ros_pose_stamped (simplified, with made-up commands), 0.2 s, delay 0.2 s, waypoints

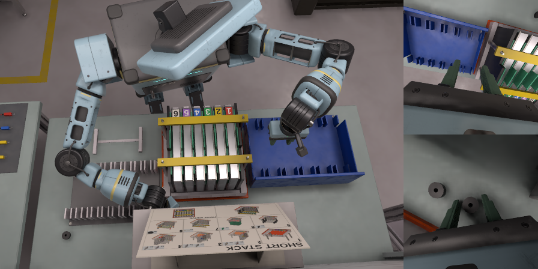R 570 -145 778, 37 18 -91, 44 -90 0, 45. L 453 273 1122, 1 0 -100, -22 -98 0, 44. Base. Camera 741 -84 2119, -35 10 -93, 26 97 1
right_pose: {position: {x: 0.5703, y: -0.1454, z: 0.7775}, orientation: {x: -0.953, y: -0.222, z: -0.203, w: 0.047}}
right_gripper: {position: 0.0445}
left_pose: {position: {x: 0.4530, y: 0.2735, z: 1.1218}, orientation: {x: -0.994, y: 0.108, z: -0.002, w: 0.001}}
left_gripper: {position: 0.0436}
base: {forward: 0.0000, left: 0.0000, turn_left: 0.000}

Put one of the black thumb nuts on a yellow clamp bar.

right_pose: {position: {x: 0.5703, y: -0.1455, z: 0.7782}, orientation: {x: -0.953, y: -0.222, z: -0.203, w: 0.047}}
right_gripper: {position: 0.0003}
left_pose: {position: {x: 0.4529, y: 0.2735, z: 1.1217}, orientation: {x: -0.994, y: 0.108, z: -0.002, w: 0.001}}
base: {forward: -0.0003, left: 0.0005, turn_left: 0.000}
